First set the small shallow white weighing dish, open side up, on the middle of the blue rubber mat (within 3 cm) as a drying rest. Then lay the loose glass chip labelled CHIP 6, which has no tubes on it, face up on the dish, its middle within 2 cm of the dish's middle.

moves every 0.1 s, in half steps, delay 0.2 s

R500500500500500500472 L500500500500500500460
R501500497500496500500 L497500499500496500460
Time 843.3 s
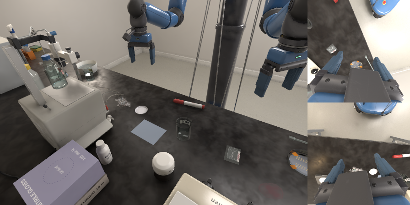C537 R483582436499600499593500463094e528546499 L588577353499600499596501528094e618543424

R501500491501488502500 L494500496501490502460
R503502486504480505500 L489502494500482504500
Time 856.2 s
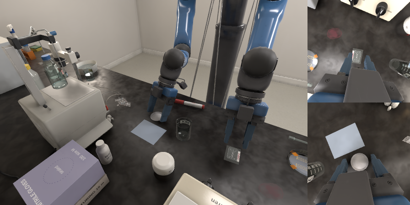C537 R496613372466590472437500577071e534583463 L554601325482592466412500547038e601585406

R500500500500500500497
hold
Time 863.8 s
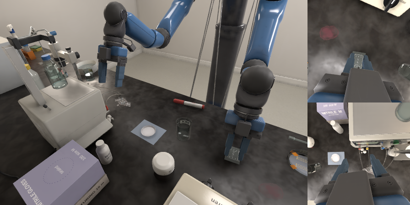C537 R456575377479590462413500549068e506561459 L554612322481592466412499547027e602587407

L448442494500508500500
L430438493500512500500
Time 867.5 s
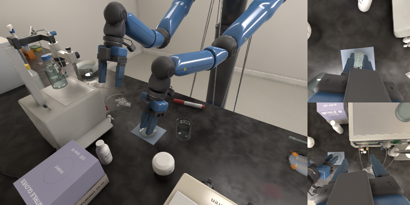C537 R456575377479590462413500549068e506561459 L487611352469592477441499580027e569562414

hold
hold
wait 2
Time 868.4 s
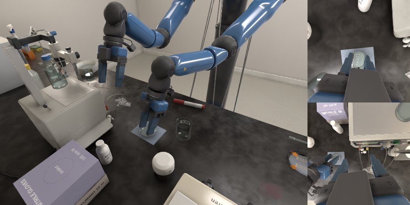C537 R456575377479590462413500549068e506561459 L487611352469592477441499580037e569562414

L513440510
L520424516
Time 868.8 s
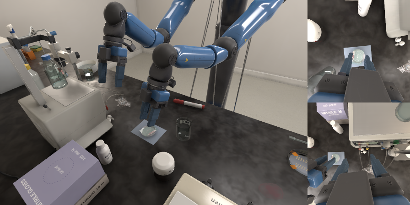C537 R456575377479590462413500549068e506561459 L489600354468592477441499580037e569563414

L521440515
L515458509
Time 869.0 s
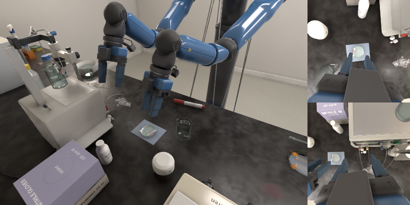C537 R456575377479590462413500549068e506561459 L492591356468592477441499580037e570565414

L509474505
L503488503
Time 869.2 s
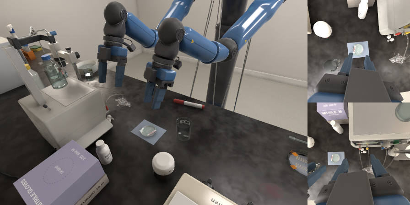C537 R456575377479590462413500549068e506561459 L494585357468592477441499580037e570565414

hold
hold
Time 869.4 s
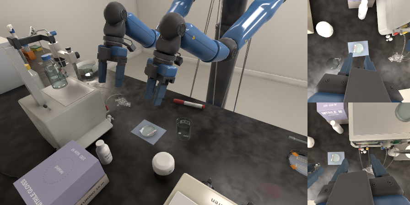C537 R456575377479590462413500549068e506561459 L495583358469592477441499580037e570565414

hold
hold
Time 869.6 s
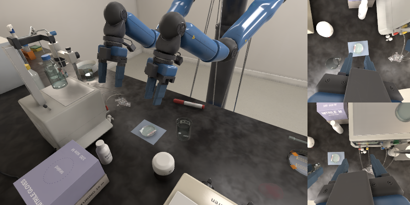C537 R456575377479590462413500549068e506561459 L495583358469592478441499580037e570564414

hold
hold
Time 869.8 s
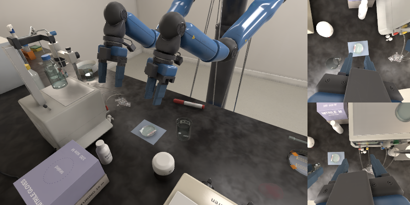C537 R456575377479590462413500549068e506561459 L494583358469592478441499580037e570564414

hold
hold
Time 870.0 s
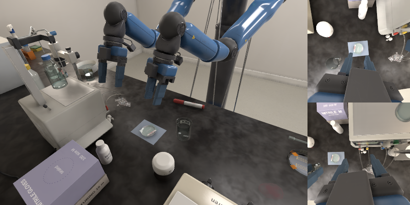C537 R456575377479590462413500549068e506561459 L494583358469592478441499580037e570564414

hold
hold
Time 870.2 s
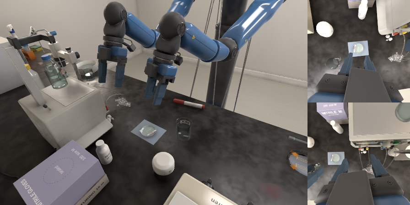C537 R456575377479590462413500549068e506561459 L494583358469592478441499580037e570564414

done
